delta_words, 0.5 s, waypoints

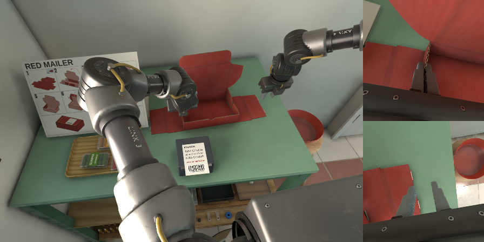R 340 655 648, 2 96 27, 99 -6 16, 32. L -35 668 604, -11 82 57, 99 2 16, 3. Base. Camera 706, -3 78 62, 100 4 0

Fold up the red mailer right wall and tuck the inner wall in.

R right 5 down 9 away 2 tipaway 0 close 10 L left 1 down 10 away 1 tipnear 1 tipleft 1 open 1 B500500500
